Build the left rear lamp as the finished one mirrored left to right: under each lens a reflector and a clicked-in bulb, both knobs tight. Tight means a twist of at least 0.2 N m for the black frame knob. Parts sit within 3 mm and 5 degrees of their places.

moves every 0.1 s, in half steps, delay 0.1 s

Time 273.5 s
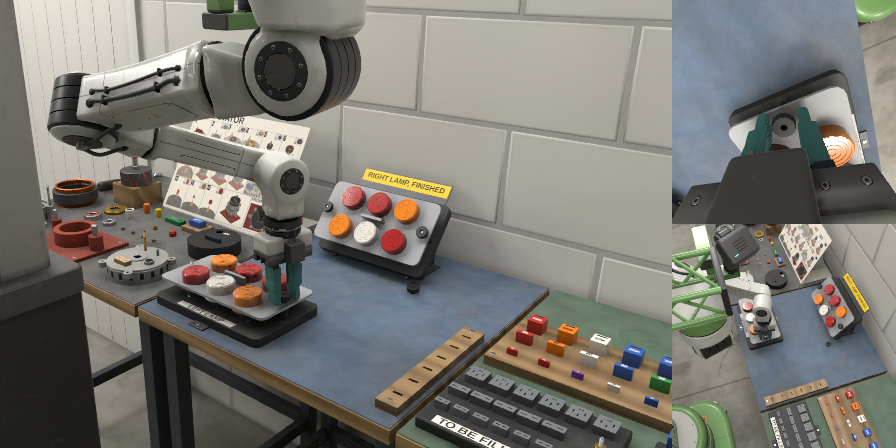C520 R479637524500600500436500423032e411549487

R500498500500390500500
R500500500499390502500
R500500500499390502500
R500500500500390500500
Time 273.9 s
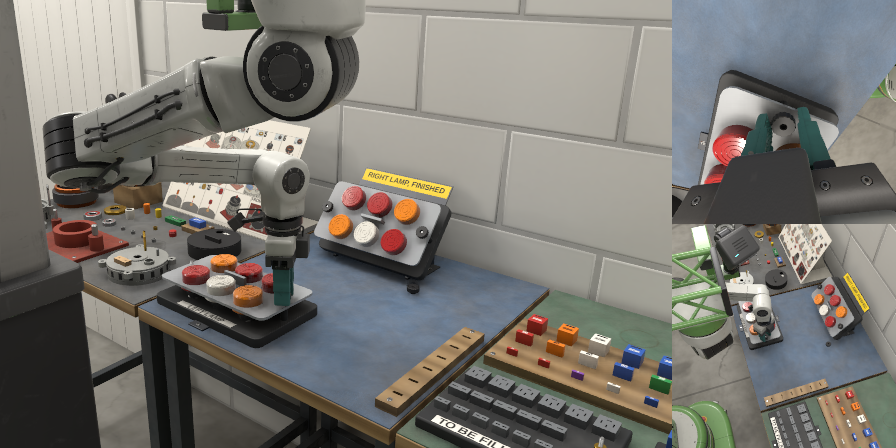C520 R479637524500600500512500401032e412562478

R500500500500390500500
R500500500500390500500e527566456
R500500500500390500500
R501500498499390502500
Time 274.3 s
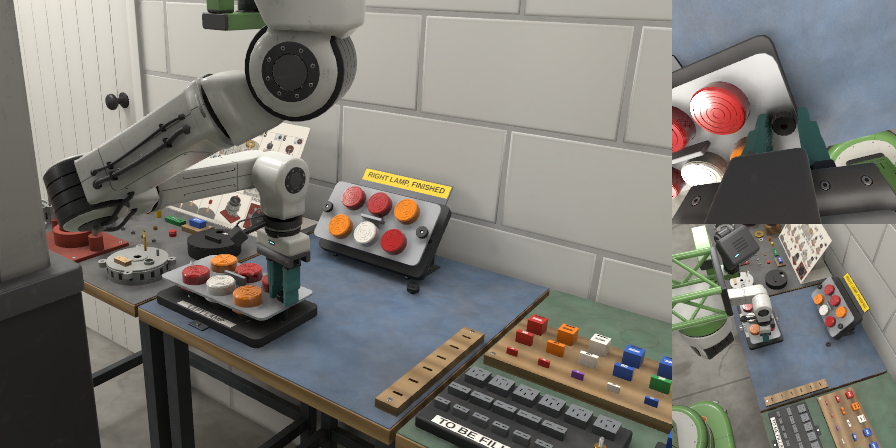C520 R479637524501600500581499441032e417576468

R501500498499390502500
R500500500500390500500
R500500500500390500500e531542475
R500500500500390500500e512514493
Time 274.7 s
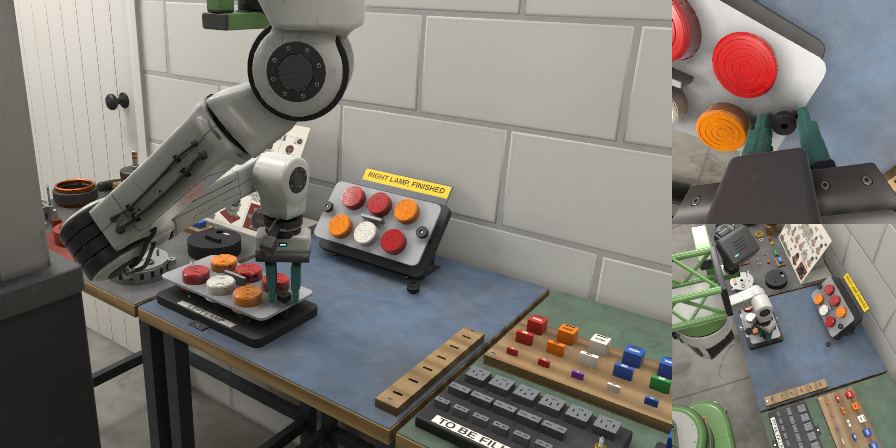C520 R479637524501600500598499519032e425587461

R500500500499390502500e501498503
R500498500500390500500e499496502
R500500500500390500500e504504498
R500500500500390500489e503504499
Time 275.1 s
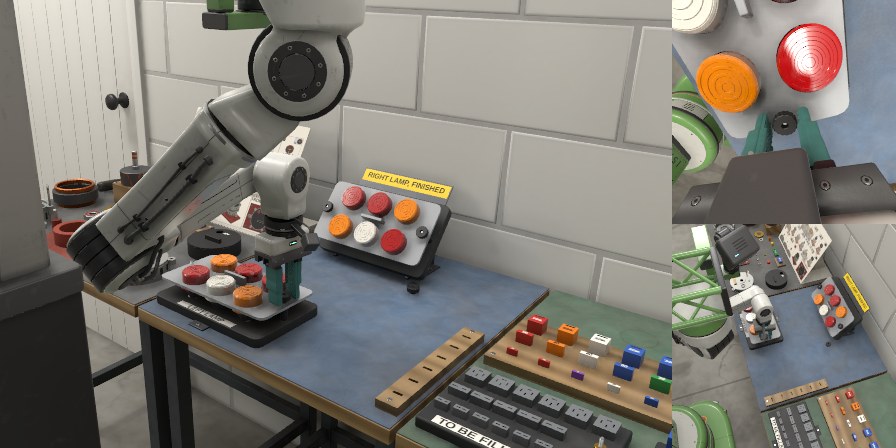C520 R479637524500600500553500584032e426588461

R500500500500390500500e503502499
R500498500500406500500e496496502
R501498498500480500500e477474516
R501500498500558500500
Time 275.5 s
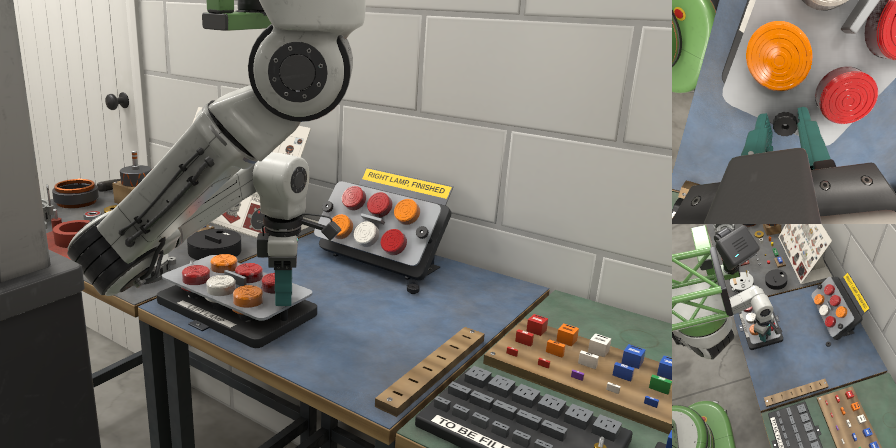C520 R479637524500600500487500599026e424586462

R501500498500598500500
R501500498500608500500e461434541
R501500498500610500495
R501500498500608500500e475450534
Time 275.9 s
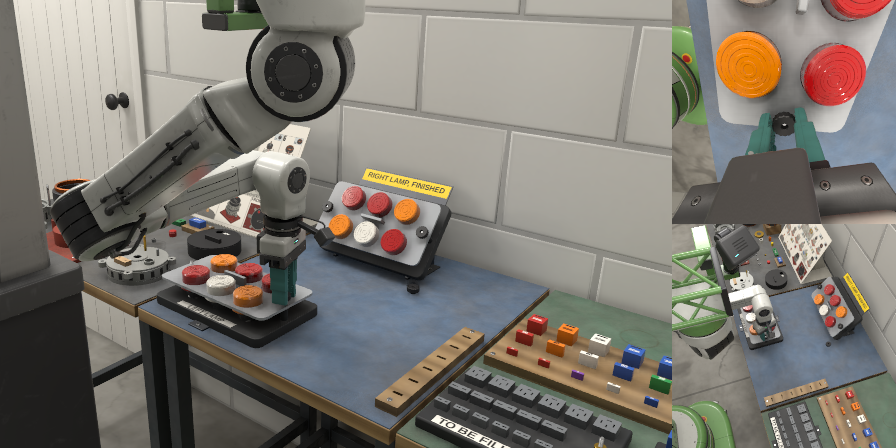C520 R479637524500600500553500585025e416573470

R499500497500608500500
R501500498500608500500
R501500498500608500500
R501500498500606500500
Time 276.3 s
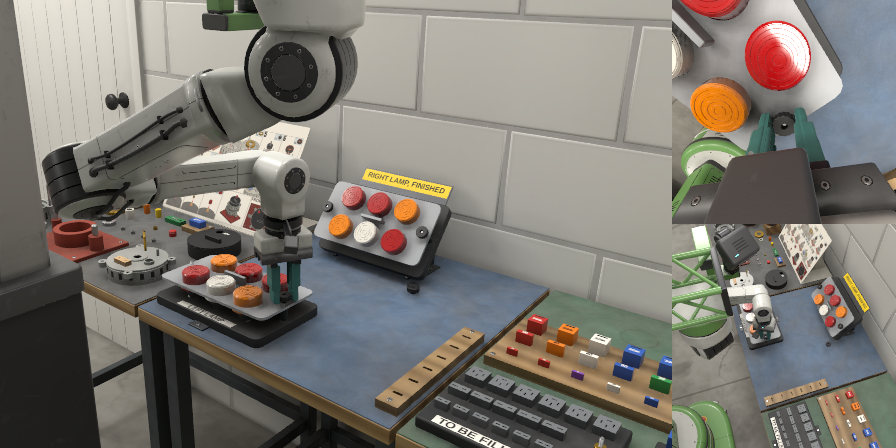C520 R479637524501600500598499522025e412562478

R499500497500606500500
R499500497502606501500
R499500497502606501500
R499500497499606502500
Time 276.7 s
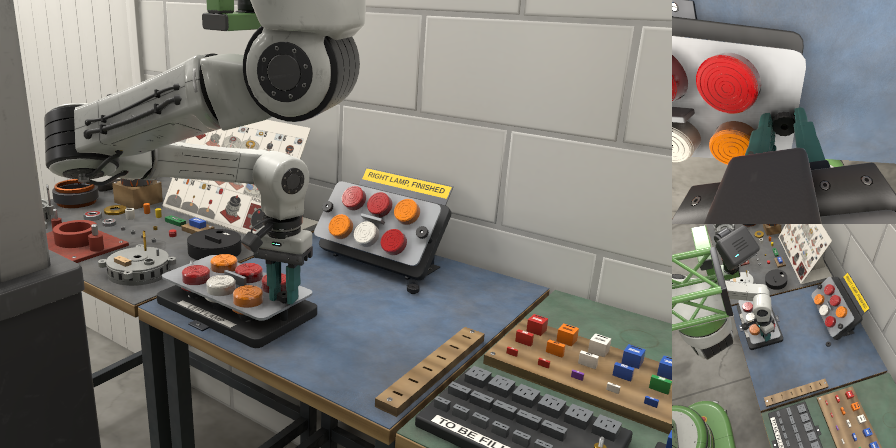C520 R479637524501600501584500446025e410551486

R499500497499606502500e507442548
R499500497499606502500
R499500497500606500500
R499500497502606501500
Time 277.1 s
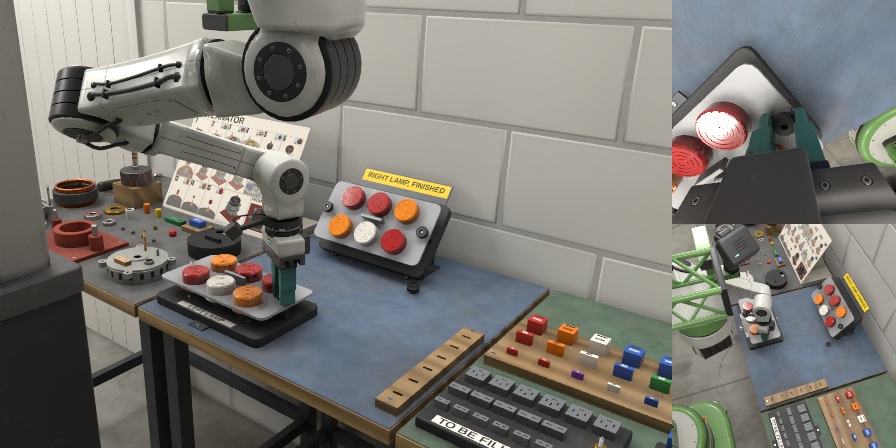C520 R479637524500600500522500402025e412539495

R499500497502606501500
R499500497500608500500
R499500497499608502500
R499500497499606502500
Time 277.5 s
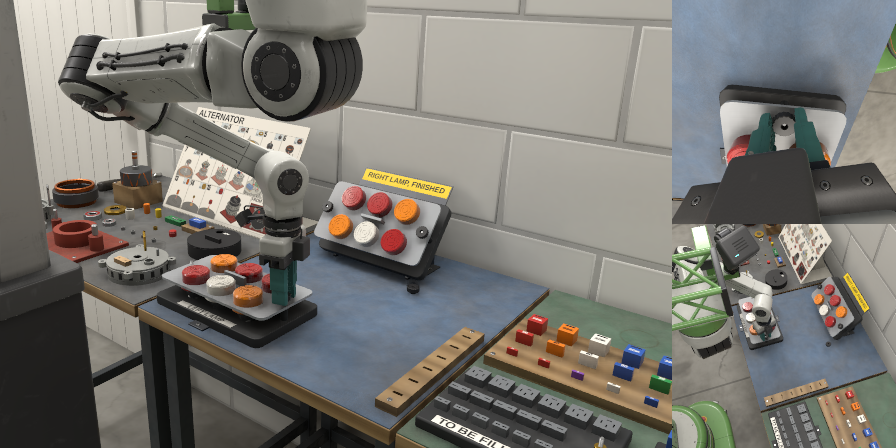C520 R479637524501600500446500416025e415530503

R499500497500606500500e512478518
R499500497500606500500e508488510
R499500497500606500500e500500500
R499500497500606500500e500500500
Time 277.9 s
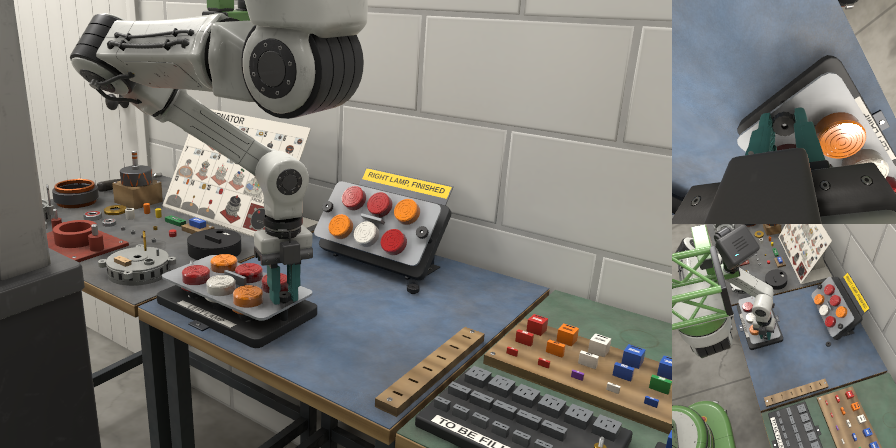C520 R479637524500600500402500479025e417526505

R499500497500606500500e498506496
R499500497500606500500e498500499
R499500497500606500500e498500499
R499500497500600500500e501504498
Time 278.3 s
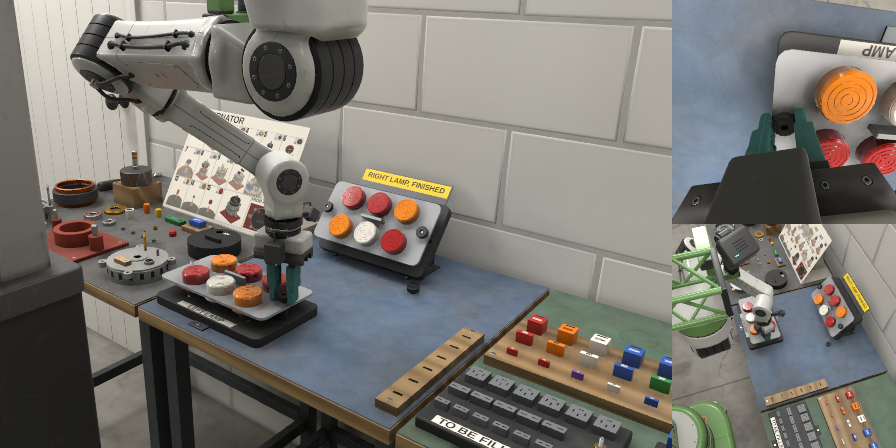C520 R479637524500600500416500554025e417526505

R499500497500562500500
R499500497500524500500
hold
hold
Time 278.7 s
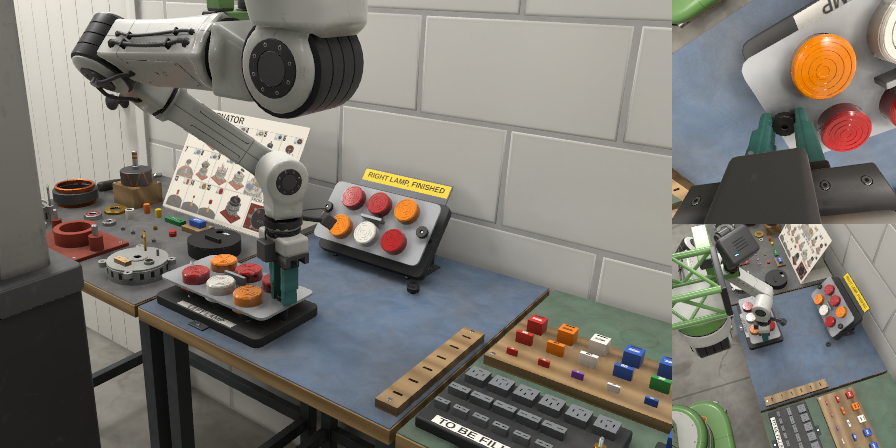C520 R479637524501600500442500582025e417526506

R500500500500500500500
hold
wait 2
R501500498500478500510
R499500497499452502507
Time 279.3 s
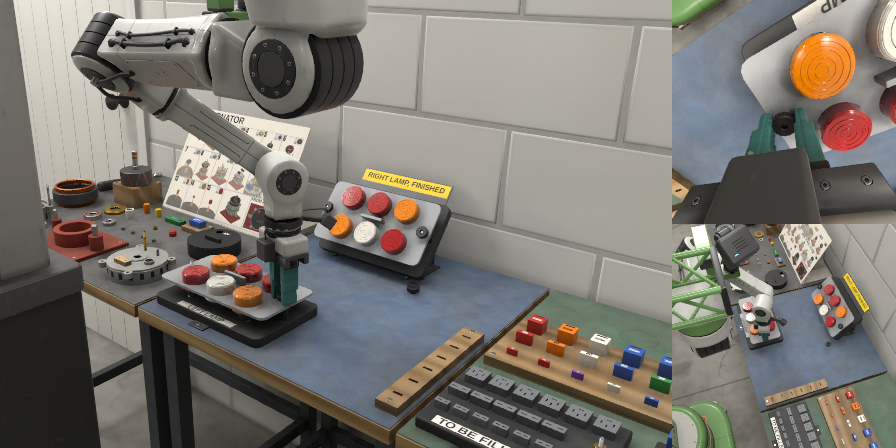C520 R479637524501600500438500578025e417527505

R499500497499424502500
R499500497500402500500
R499500497500390500500
R501500498500388500500
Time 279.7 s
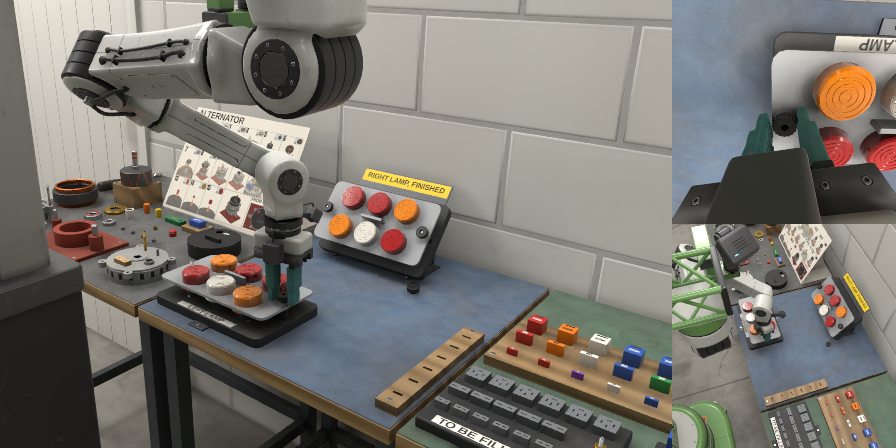C520 R479637524500600500403500523032e413534499

R502500501500390500500
R502500501500390500500
R500500500500390500500
R500498500500390500500e494558455
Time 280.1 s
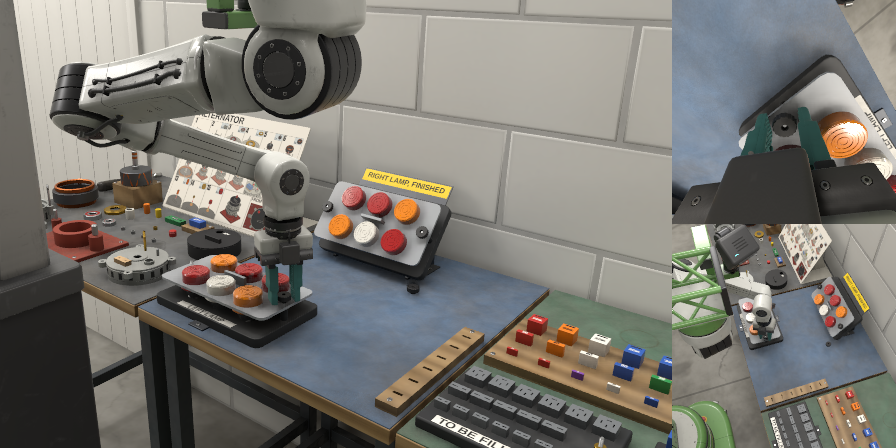C520 R479637524501600500416500445032e411545491

R500498500499390502500
R501500498499388502500
R500500500502390501500
R500500500502390501500
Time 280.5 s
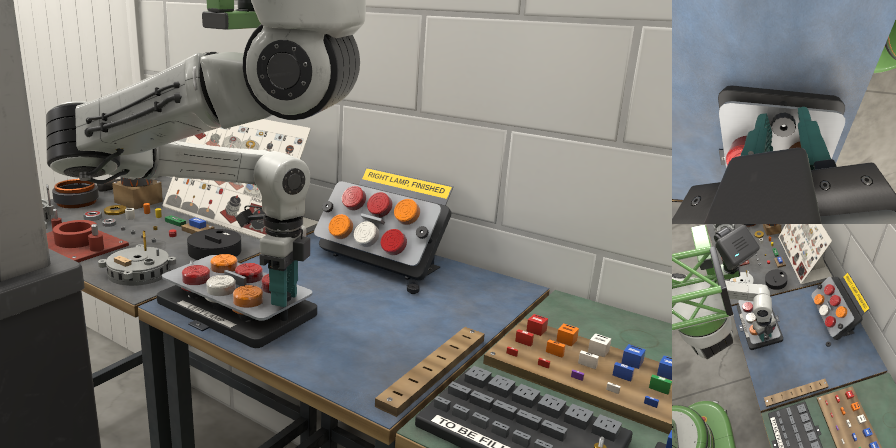C520 R479637524500600500483500401032e411557481

R500500500500390500500
R500500500500390500500
R500500500500390500500
R500500500500390500500
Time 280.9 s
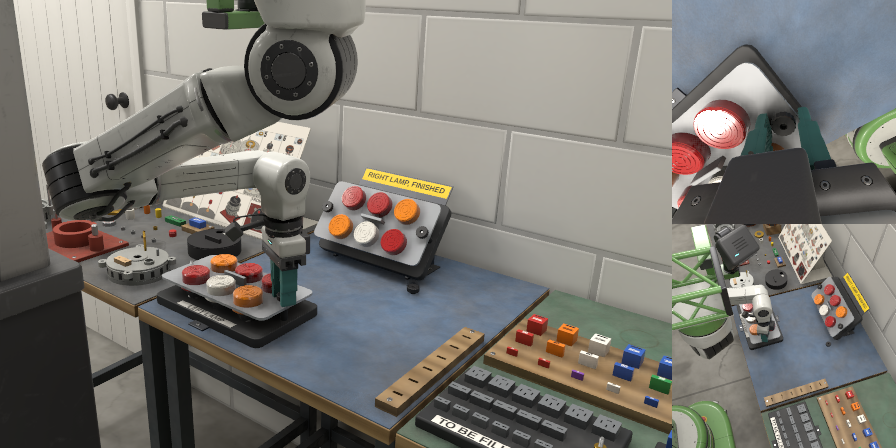C520 R479637524500600500560500420032e415570472

R500500500500390500500e534568456
R500500500500390500500
R500500500500390500500
R500500500500390500500
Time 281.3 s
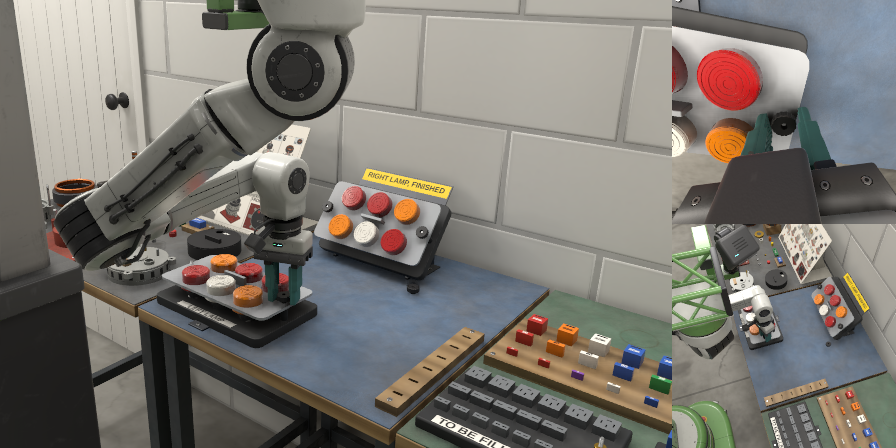C520 R479637524500600500599500490032e423584463

R501500498500388500500e529532481
R500498500499388502500e506504499
R500500500499390502500e497494505
R500500500500390500500e496498502
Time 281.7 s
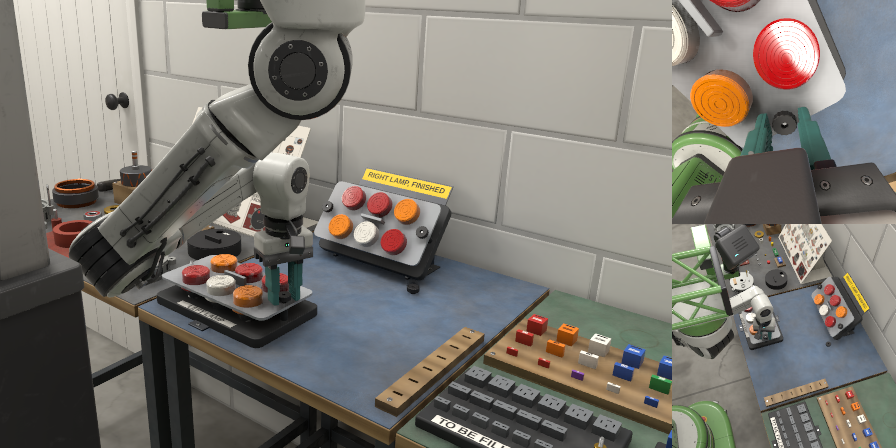C520 R479637524500600500575500566032e426588461

R500500500500390500500e497498501
R500498500500390500488e497498501
R500500500500390500500e502502497
R500500500500404500500e498500499
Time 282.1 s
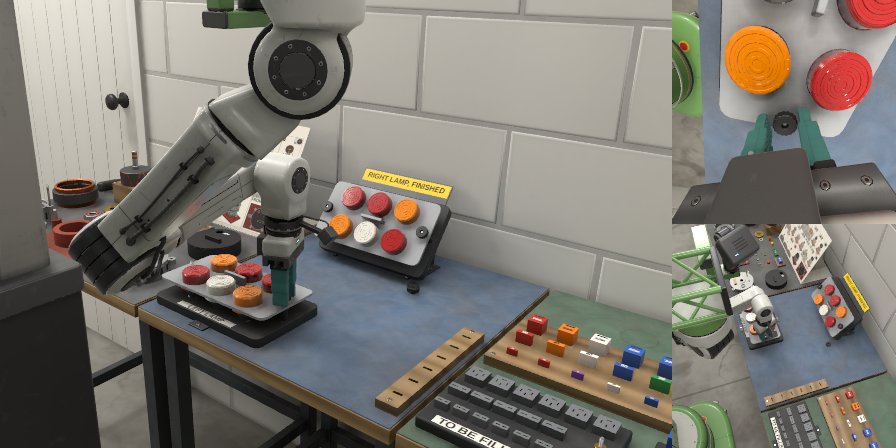C520 R479637524500600500504500600032e426588461

R500500500500478500500e478474514
R499500497500558500500
R499500497500598500500
R499500497500608500500
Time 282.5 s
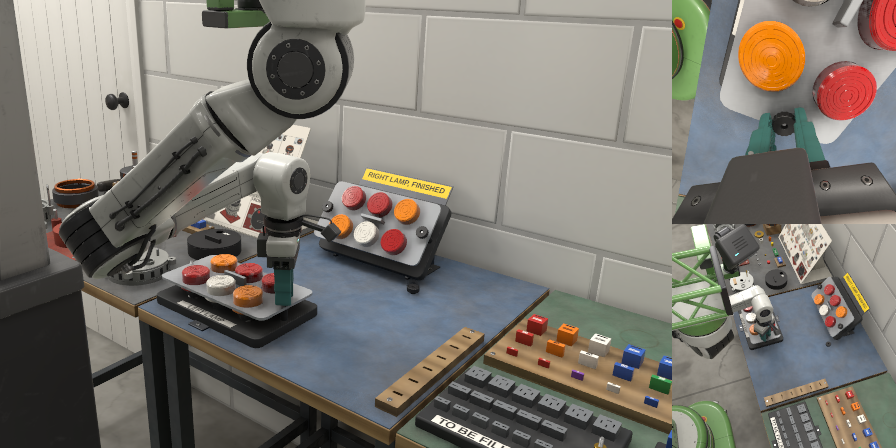C520 R479637524500600500523500597025e420580465

R499500497500610500500
R499500497500608500500
R499500497499608502500e477448538
R499500497499608502500
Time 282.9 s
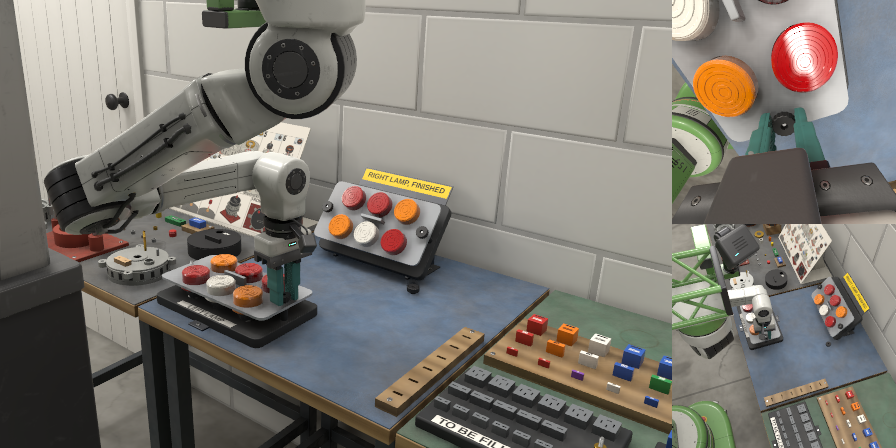C520 R479637524500600500585500552025e414568473

R501500498500608500500
R501500498500608500500
R501500498500608500500
R501500498500608500500
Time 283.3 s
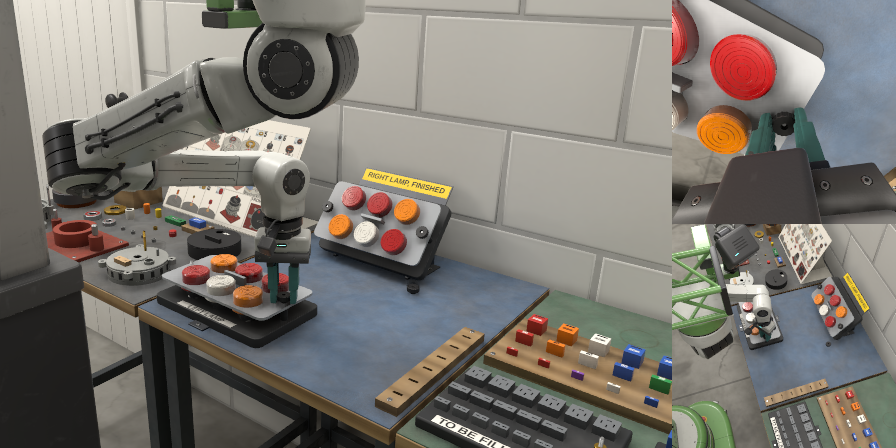C520 R479637524501600500597499476025e411556482

R501500498500608500500
R501500498500606500500e501442546
R501500498502606501500
R501500498502606501500
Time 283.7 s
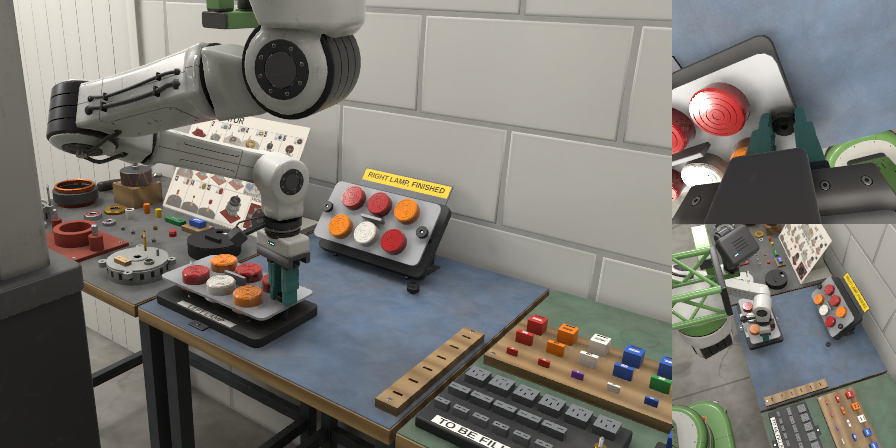C520 R479637524501600500551500414025e411544491

R501498498500606500500
R501498498500606500500
R502498497500606500500
R502500497500606500500
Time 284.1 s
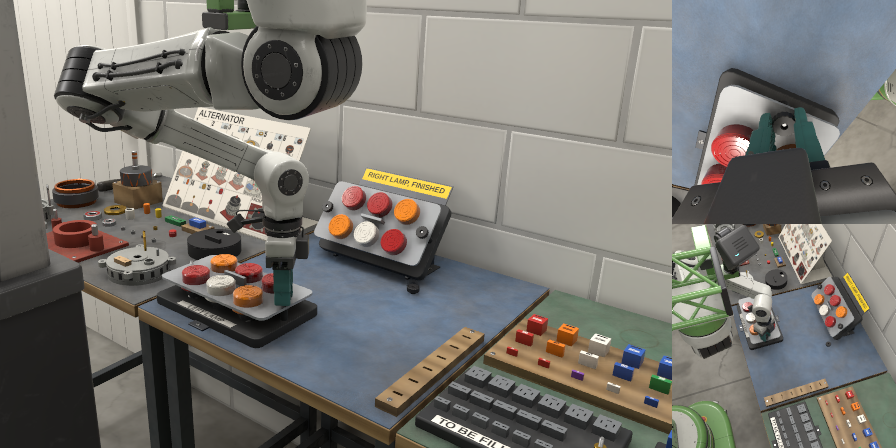C520 R479637524500600500475500403025e413534499

R502498497500606500500
R502498497500606500500
R502498497500606500500e514474522
R501498496500606500500e509488511
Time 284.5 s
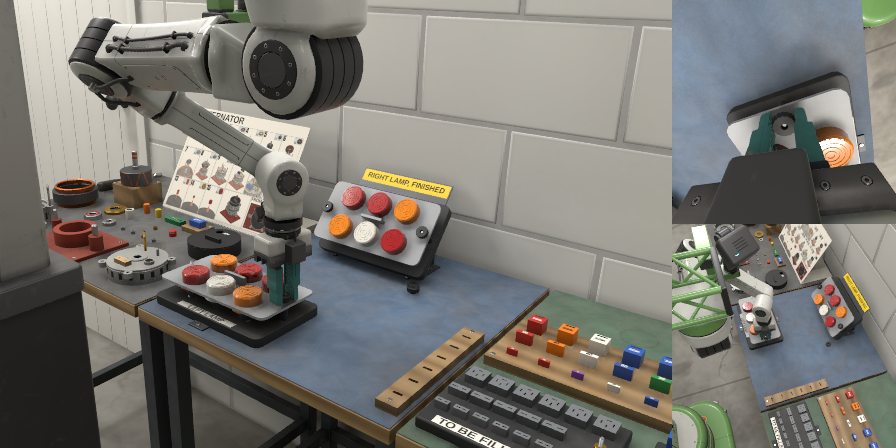C520 R479637525500600500414500449025e417527505

R501498496500606500500e501504498
R501498496500606500500e500498500
R501498496500606500500e498502496
R501498496499606502500e500502500
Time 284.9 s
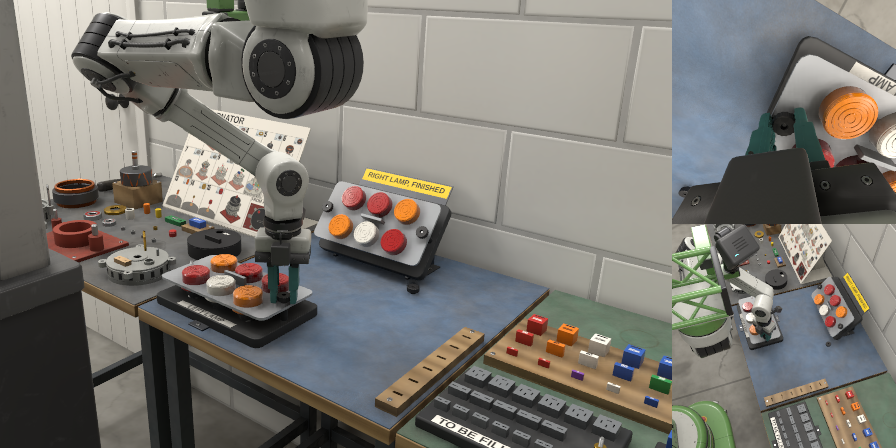C520 R479637525500600501403500525025e417526505

R501498496499606502500e500502500
R501498496499600502500e501496503
R501498496500564500500
hold
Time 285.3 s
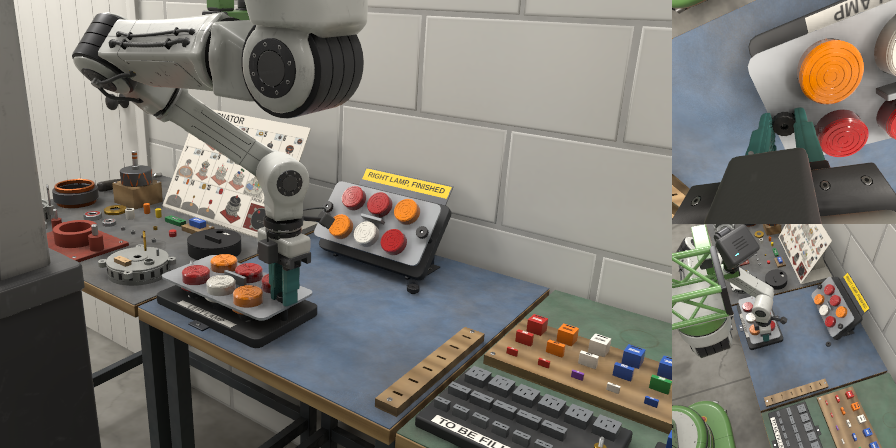C520 R479637525500600501439500579025e418526506

hold
hold
R500500500500500500500
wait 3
R499500497500478500510
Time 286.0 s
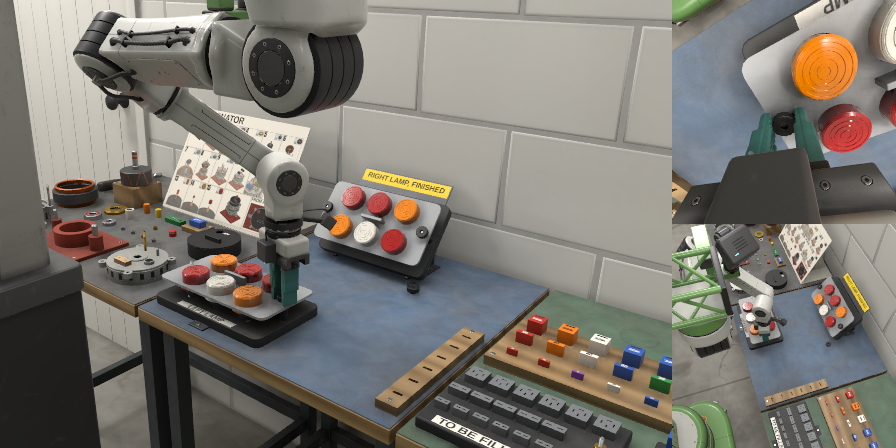C520 R479637525500600501440500580025e418526506

R499498497497454501507
R501498496497426501500
R501500498500404500500
R500500500500394500500
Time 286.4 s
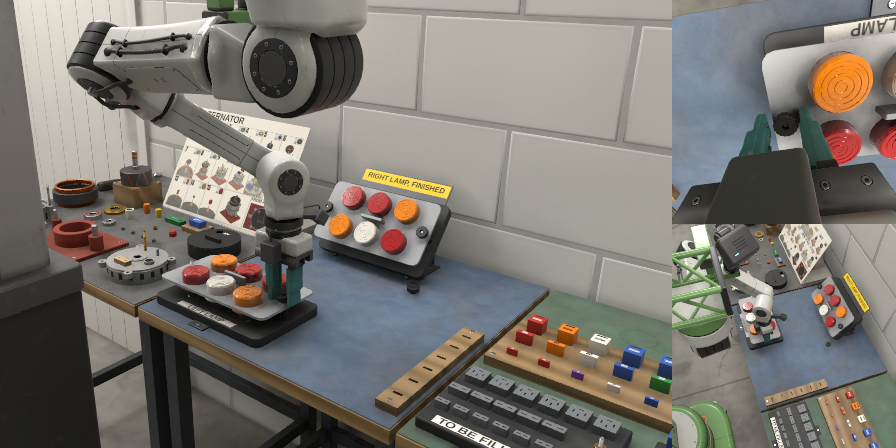C520 R479637524500600500409500541035e415531502

R499500502500392500500
R500500500502392501500
R500500500502392501500
R500500500500392500500
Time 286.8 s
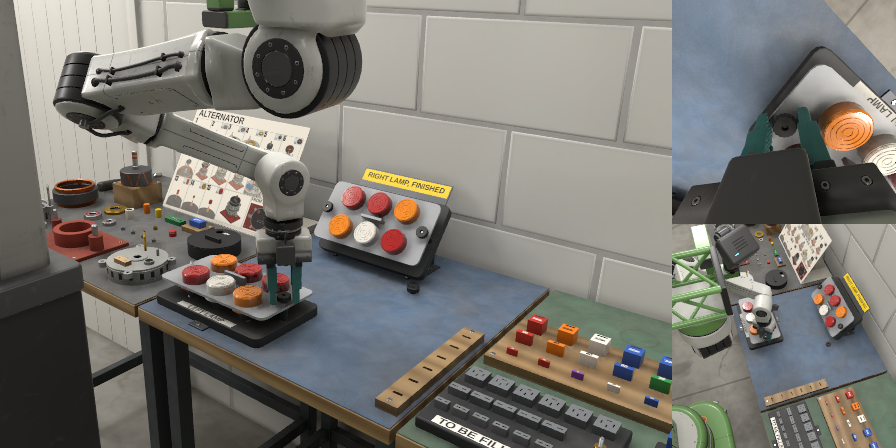C520 R479637524500600500407500463032e412541493

R500500500500390500500
R500498500500390500500e497558455
R500498500500392500500
R500500500500392500500
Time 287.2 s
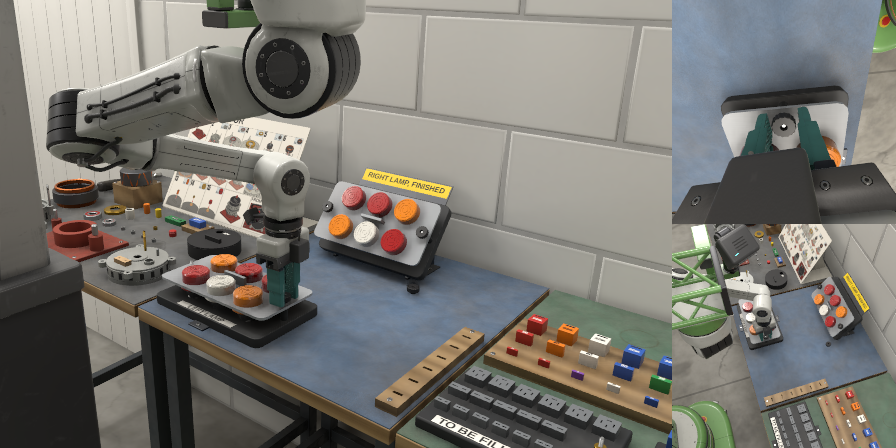C520 R479637524500600500462500407032e411553484

R501500498500392500500
R501500498499392502500
R500500500499392502500
R500500500500392500500
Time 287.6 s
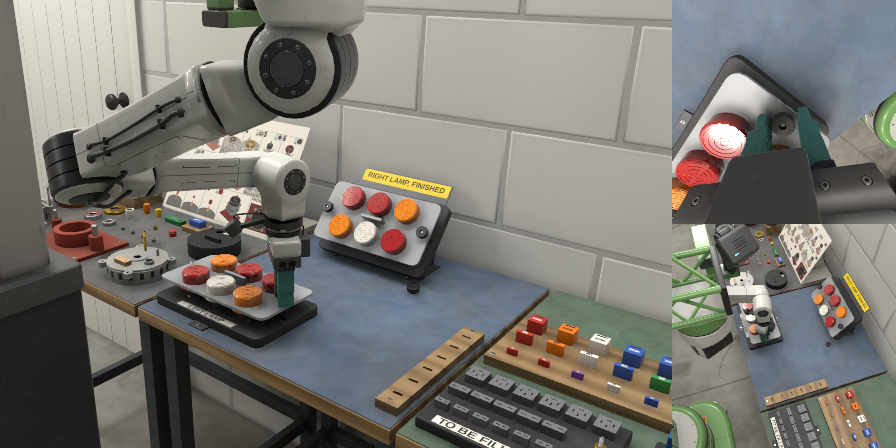C520 R479637524500600500541500409032e413566475

R500500500500392500500
R500500500500392500500
R500500500500392500489e538566458
R500500500500392500500
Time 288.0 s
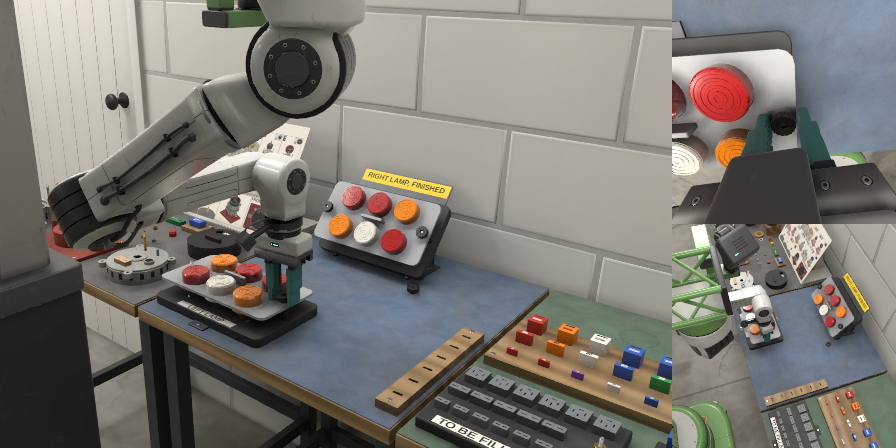C520 R479637524500600500594500466032e419579466

R500500500500406500500
R500498500499478502500
R500498500499558502500
R500500500500598500500
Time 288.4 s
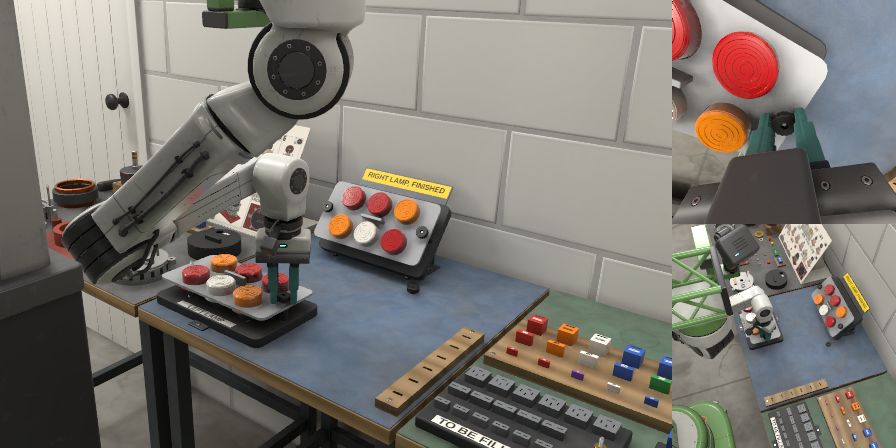C520 R479637524500600500599500484025e422582464

R500500500500604500495
R501500498500604500500
R501498498500604500500
R501498498500604500500
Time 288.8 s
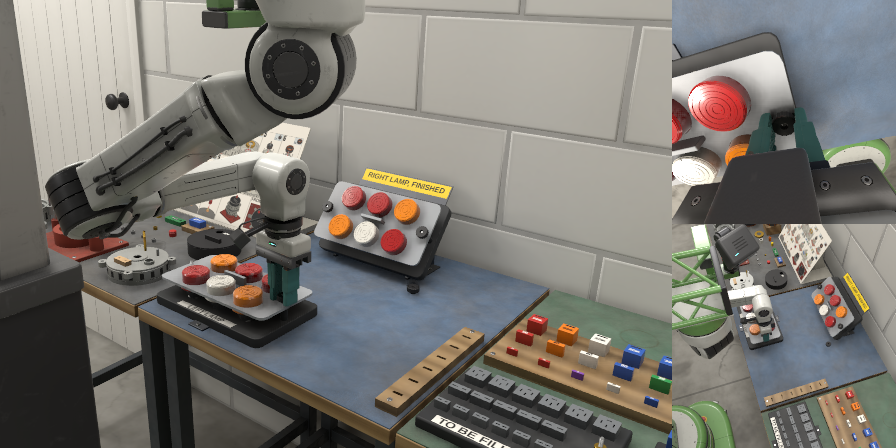C520 R479637524500600500560500420025e414569473

R501500498500604500500
R501498498500604500500
R501498498500604500500
R502498497500604500500
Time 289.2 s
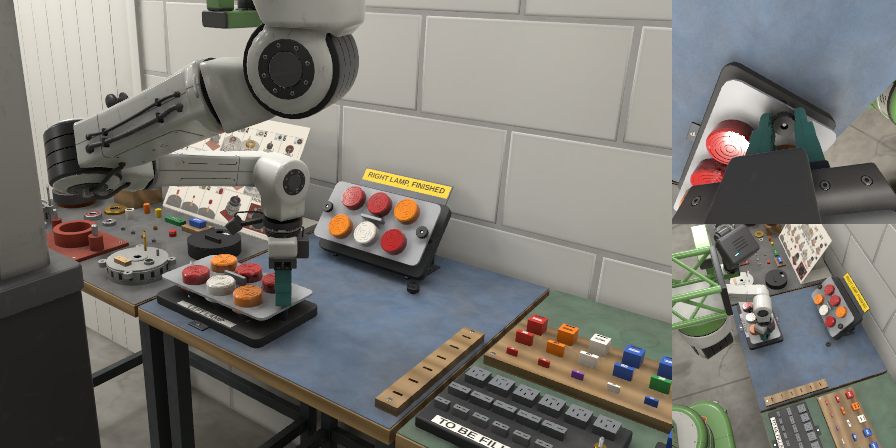C520 R479638524500600500487500401025e411556482

R502500497500604500500
R502500497500604500500
R502500497500604500500
R502500497500604500500
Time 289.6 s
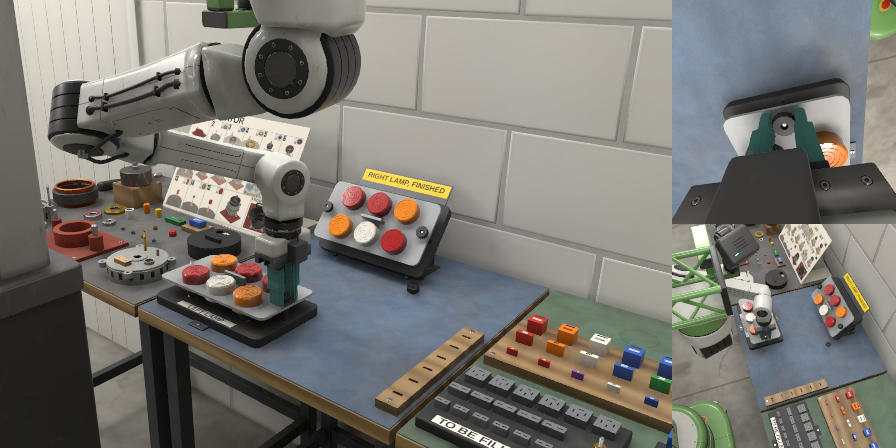C520 R479638525500600500422500438025e411545491

R501498496500604500500e508454534
R501498496498604499500
R501500496498604499500
R501500496500604500500
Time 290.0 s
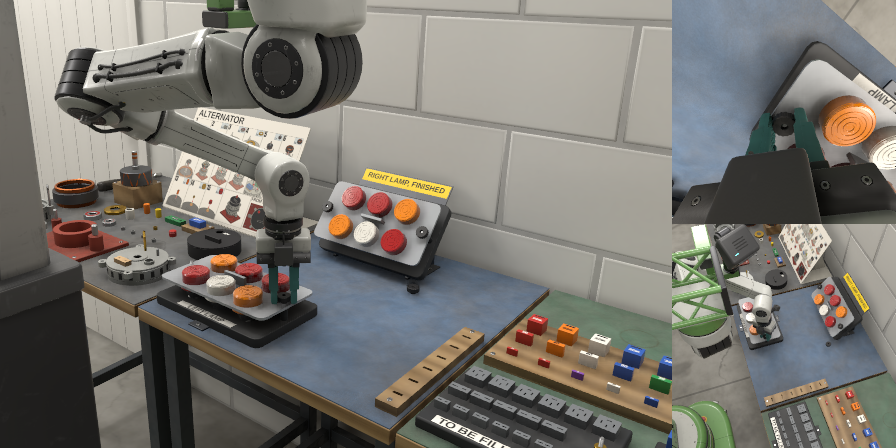C520 R479638524500600500401500510025e414535499

R501500496500604500500
R501500496499604502500
R499498497499596502500
R499498497499560502500
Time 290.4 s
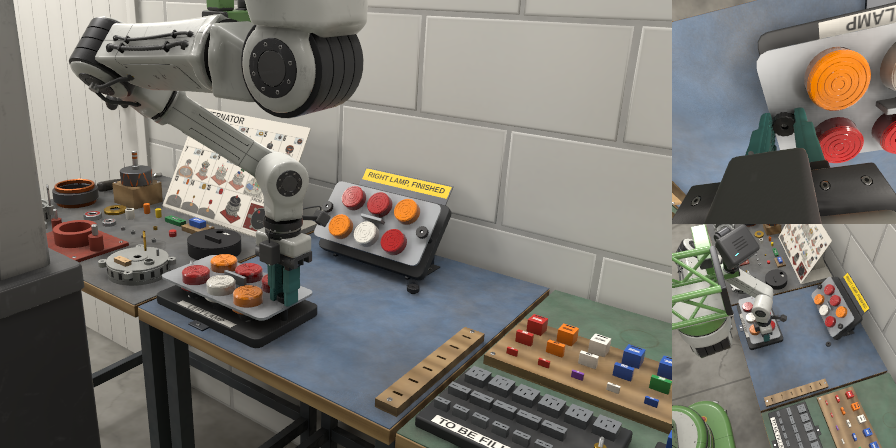C520 R479638524500600500434500575025e418526506

R499498497500522500500
hold
hold
R500500500500500500500
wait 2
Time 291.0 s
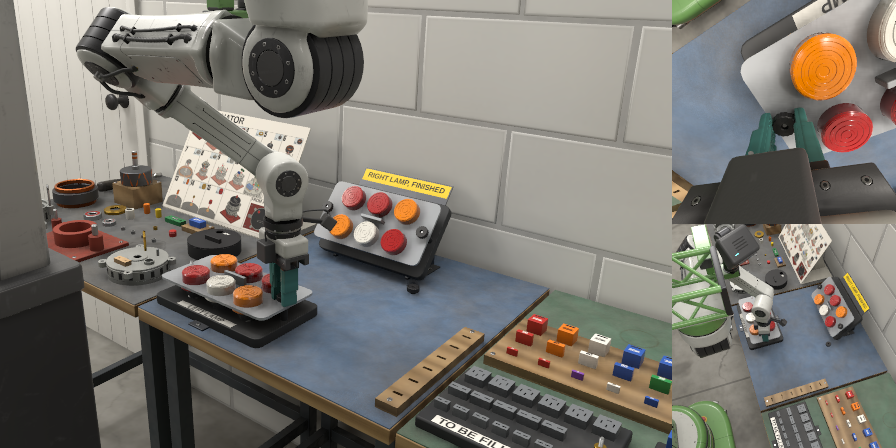C520 R479638524500600501442500582025e419524507

hold
R499498497499478502510
R499498497499454502500
R499498497498424499500
R499498497500400500500
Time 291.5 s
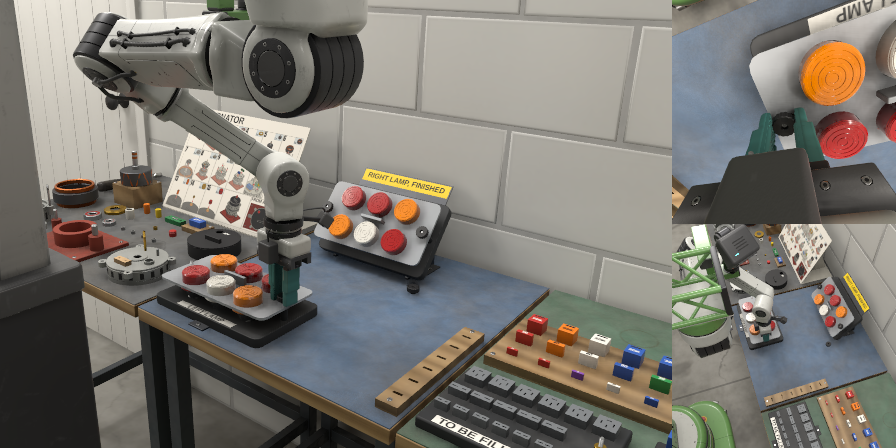C520 R479638524500600500420500560025e417528504

R499498497500388500500
R501500498500386500500
R501500498500388500500
R500500500500388500500
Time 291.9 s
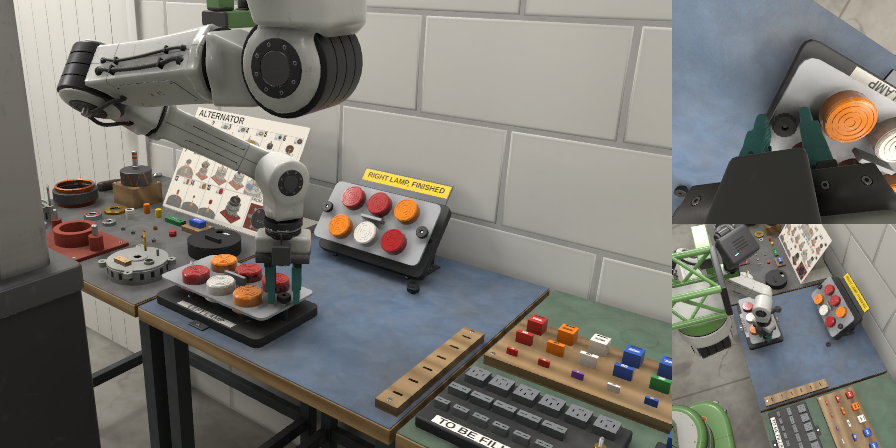C520 R479637524500600500402500481035e413538496

R500500500500388500500
R500500500500388500500
R500500500500388500500
R500500500500388500500
